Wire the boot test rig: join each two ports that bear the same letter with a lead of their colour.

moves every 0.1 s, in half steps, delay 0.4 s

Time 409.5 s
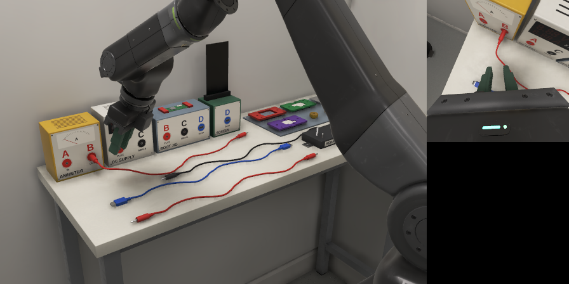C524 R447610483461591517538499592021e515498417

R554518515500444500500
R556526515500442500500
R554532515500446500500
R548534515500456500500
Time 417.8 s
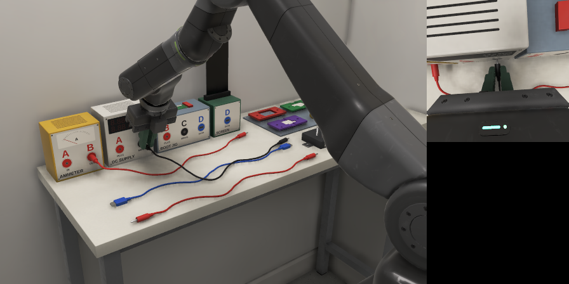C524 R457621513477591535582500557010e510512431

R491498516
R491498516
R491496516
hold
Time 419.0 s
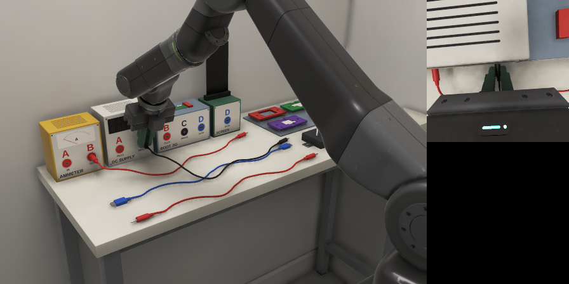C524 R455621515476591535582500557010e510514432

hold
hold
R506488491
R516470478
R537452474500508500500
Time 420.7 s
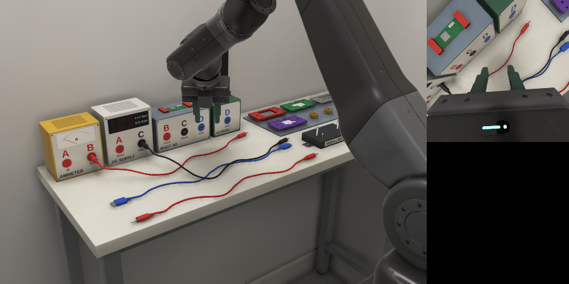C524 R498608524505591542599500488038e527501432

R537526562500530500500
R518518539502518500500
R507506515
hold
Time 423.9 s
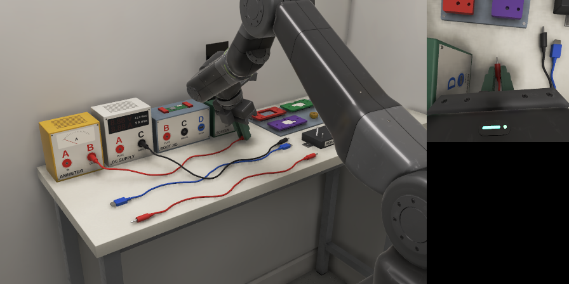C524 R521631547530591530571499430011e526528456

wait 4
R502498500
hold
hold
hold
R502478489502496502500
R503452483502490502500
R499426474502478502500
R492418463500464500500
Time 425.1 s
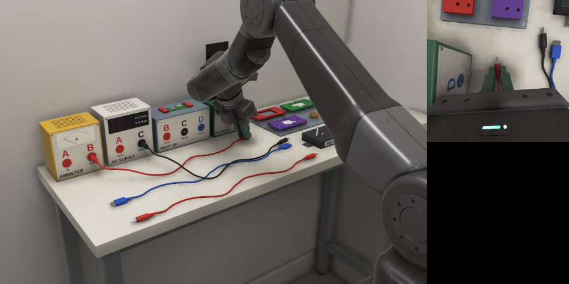C524 R521631547530591529571499430010e527528456

R477420450500454500500
R463434440500450500500
R450456437500448498500
R444476436498448498500
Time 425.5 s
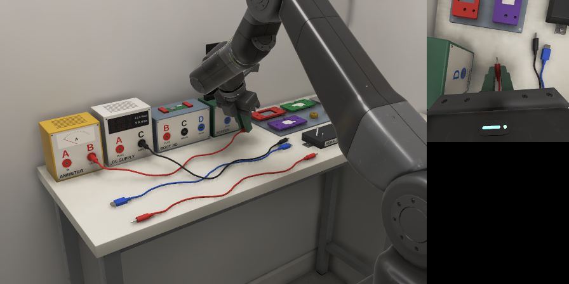C524 R521622544527590533577501436010e529519451

R438492437498448500500
R436502440500446500500
R435512442500446500500
R430520447498448502500
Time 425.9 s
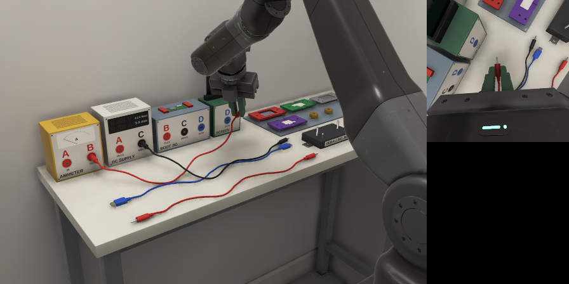C524 R514608532513590541595500470010e532502437

R428536456498448500500
R426550466500448500500
R427550491500454500500
R434542516500462500500
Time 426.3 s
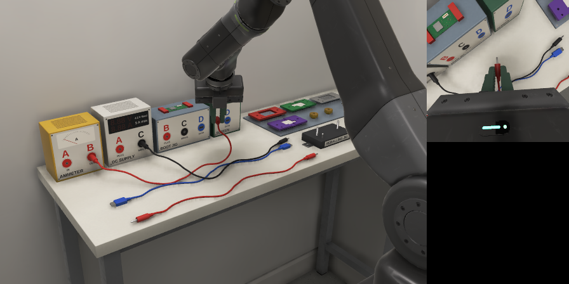C524 R500608519496590543599499511010e530496429

R451528529500476502500
R469512529500490502500
R487502517500496500500
hold
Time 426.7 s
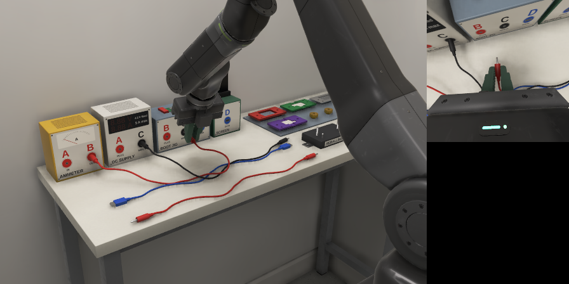C524 R483618512481591538588499547010e523501430

hold
hold
hold
R498496502
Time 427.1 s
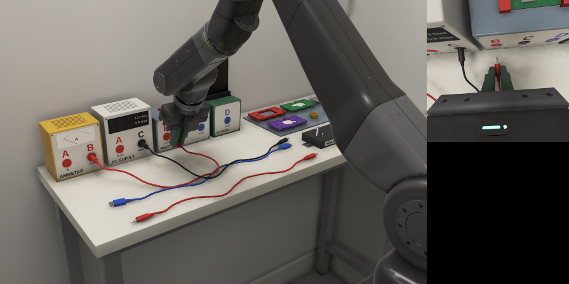C524 R475622518476591535582500557010e520508435

R497496507
R498498509
R496498509
R495496507
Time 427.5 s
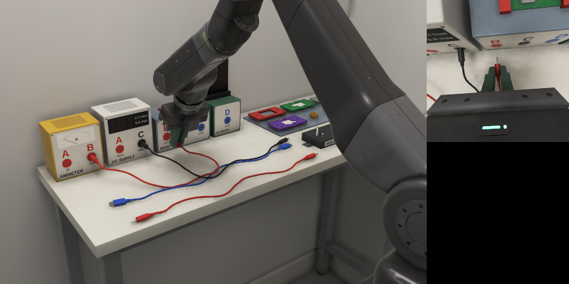C524 R475622518476591535582500557010e520508435

R495498507
R495498507
R495498507
R495498507
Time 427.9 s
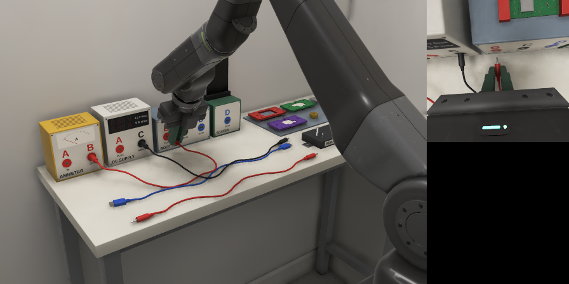C524 R474622520476591535582500557010e519509436

R495498507
R495498507
R495498507
R496498509
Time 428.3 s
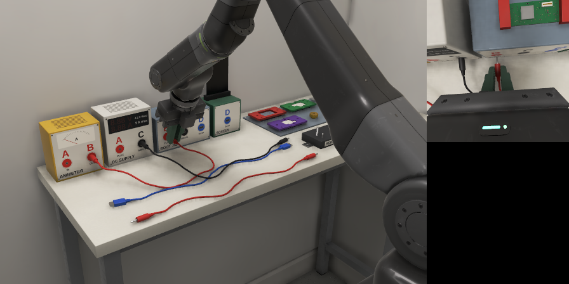C524 R473622522476591535582500557010e519510436

R496498509
R494496509
R494496511
R492498512
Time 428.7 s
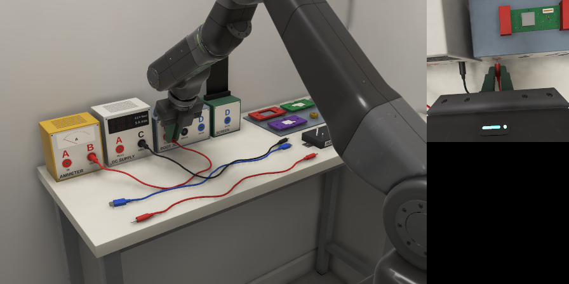C524 R471622524476591535582500557010e518512437

R493498514
R493498514
R491498516
hold
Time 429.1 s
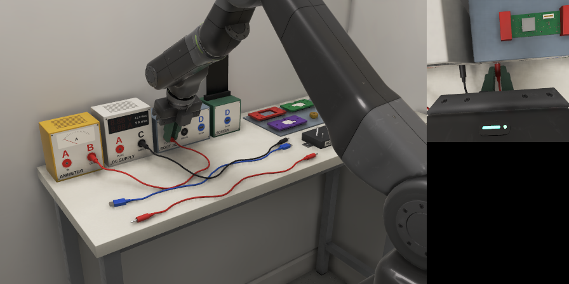C524 R471622525476591534582500557010e517513438

hold
R497498507
R502498498
R503498495
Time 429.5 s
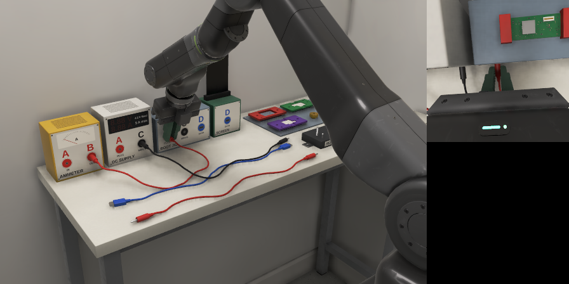C524 R470622525477592533582500557010e517514439

hold
R504496497
hold
R504496497500500500511
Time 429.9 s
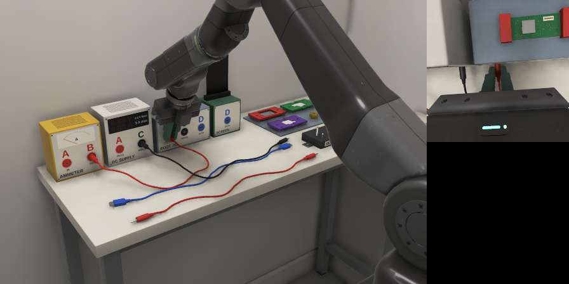C524 R470622525476591535582500557010e517513439

hold
hold
hold
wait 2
R501498496
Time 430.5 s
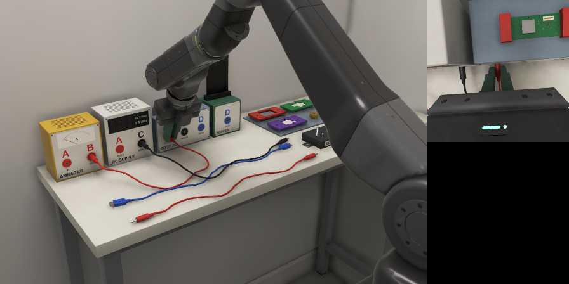C524 R470622525476591535582500557012e517513438

R511486483
R526470466500504502500
R548454453500516502500
R566448452500528500500
R588456472500542498500
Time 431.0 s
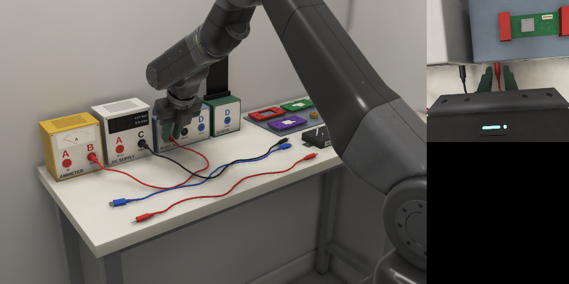C524 R471622525476591535582500557021e518513438

R605468497500554498500
R606482521500558500500
R599490535500558500500
R594498540500558500500
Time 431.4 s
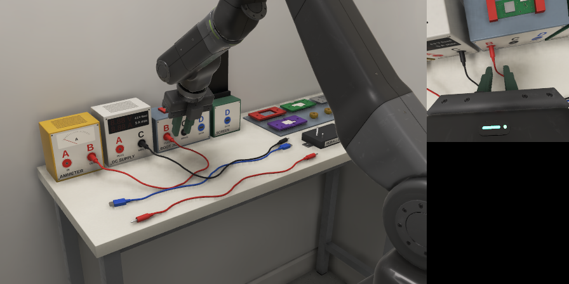C524 R480613516480590538588500547021e524501430

R592498540500558500500
R591498543500560500500
R591498543500560500500
R594502542500558500500
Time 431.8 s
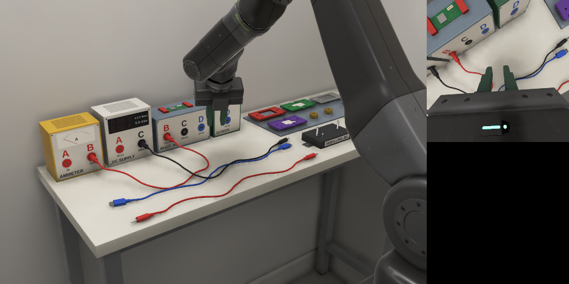C524 R503608520497591542600500506021e531496429

R597506543500556500500
R597516545502554500500
R592524542502548498500
R576528533500536498500
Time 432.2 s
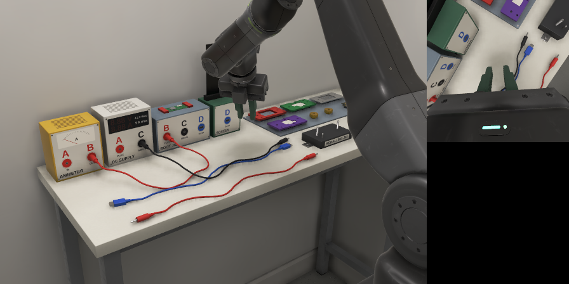C524 R523608529516591539592500462021e536500437

R553524522500524500500
R527514511502512500500
hold
hold
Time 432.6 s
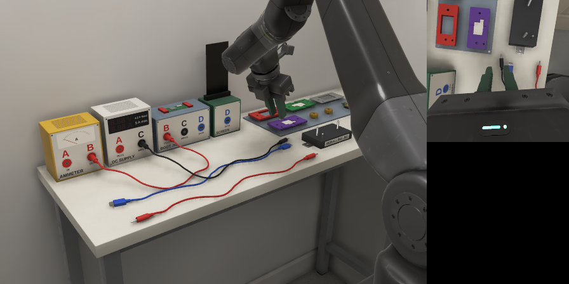C524 R545612540530591529569500428021e541508447

hold
hold
hold
R490514490498494500500
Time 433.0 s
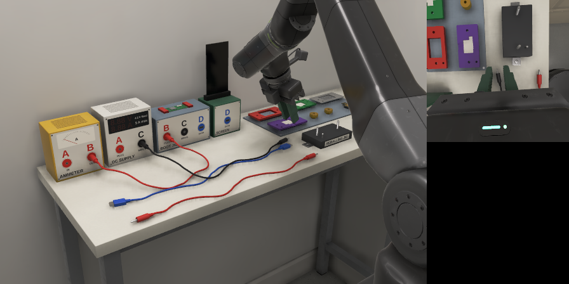C524 R552616543534591526560500420021e543512452

R478532484498488500500
R476546483500486500500
R480550484500486500500
R490544490
R497534495
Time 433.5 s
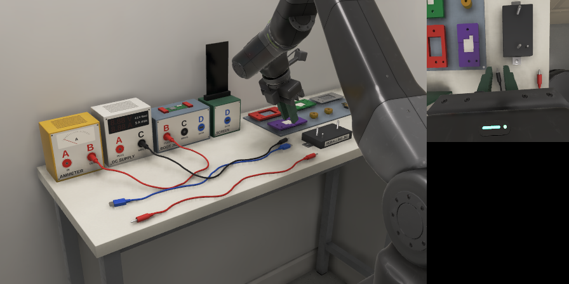C524 R551617542533591526562500422021e543512452

R499518496
hold
R500506498500500500479
hold
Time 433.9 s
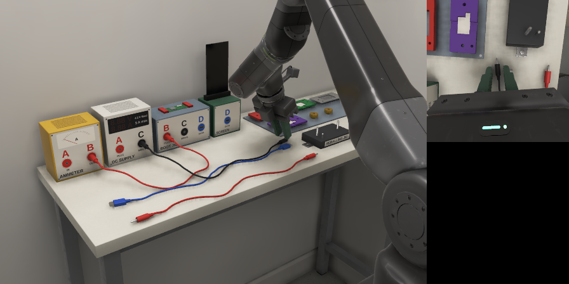C524 R547628540531591529569500427021e540516454

hold
hold
hold
hold
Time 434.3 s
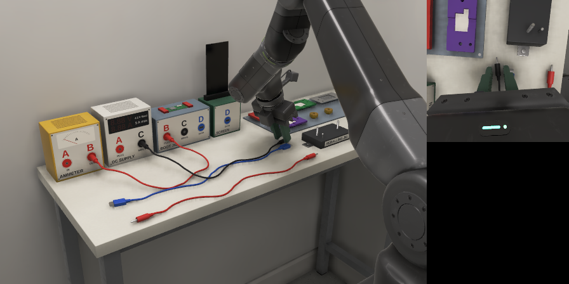C524 R547629540531591529569499427022e540517454

hold
hold
R500498498500500500500
hold
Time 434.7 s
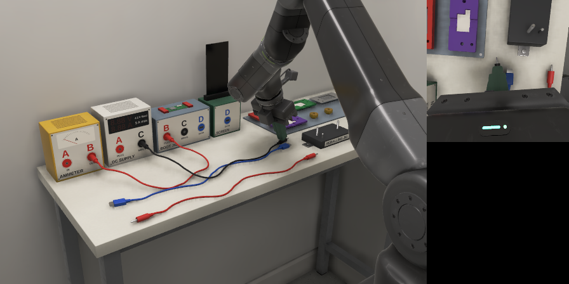C524 R546629540531590529569500428000e540516454

hold
hold
R500498498
hold
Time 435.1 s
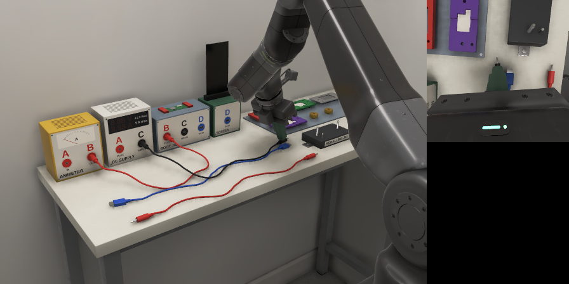C524 R546628540531590529569500428000e540516454

hold
hold
hold
R502498498500500500522
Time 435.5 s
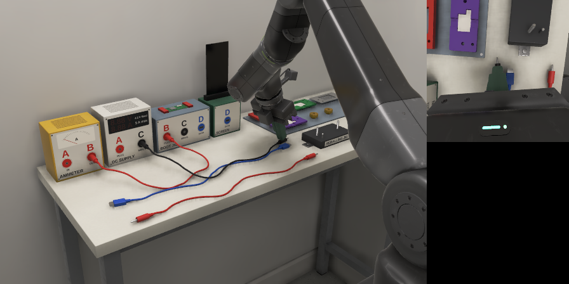C524 R546628540531590529569500428000e540516454

hold
hold
hold
R500498498
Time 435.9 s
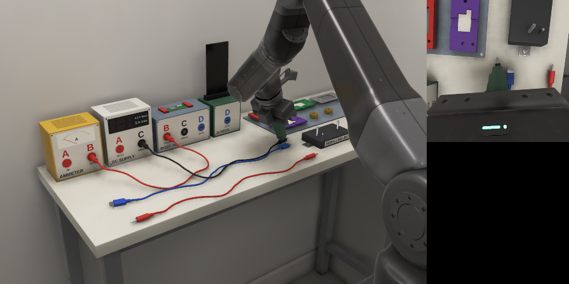C524 R546628540531590529569500428000e540516454

hold
R502492498
R503480495
R503470495498498500500
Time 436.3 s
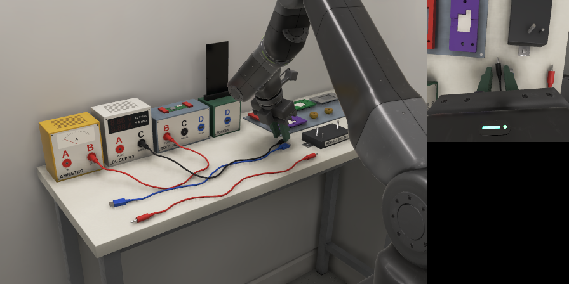C524 R546628540531590529569500428022e540516454

R501466496
R502474498500498502500
R500486498
R500496498500500500500
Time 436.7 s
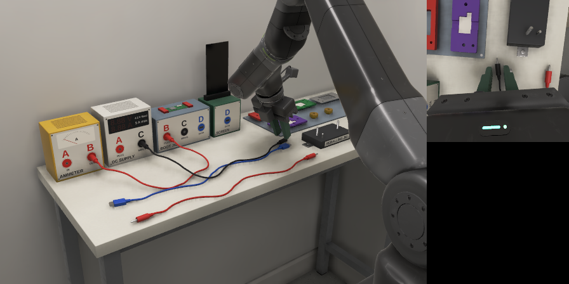C524 R546626540531591529569500428022e540515453

hold
hold
R500518498
R500536498502500498500
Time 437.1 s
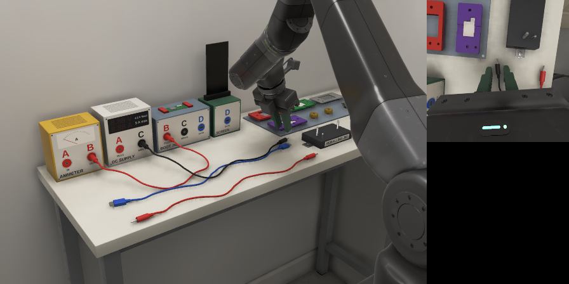C524 R547621540530591529570500429022e541512451

R500540500
R500532498
R500516498
hold
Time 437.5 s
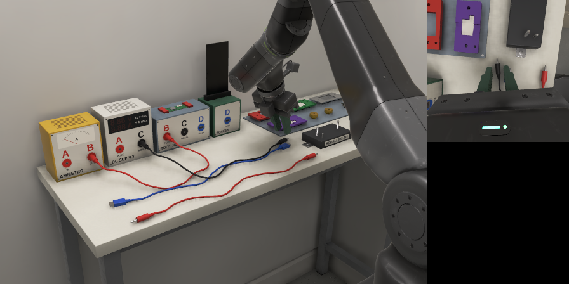C524 R547625540530591529570500429022e541513452

R500506498500500502478
hold
hold
hold
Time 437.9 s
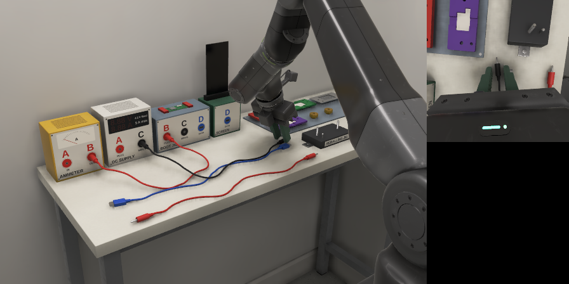C524 R546629540531590530570499429022e540516454

hold
hold
hold
hold
hold
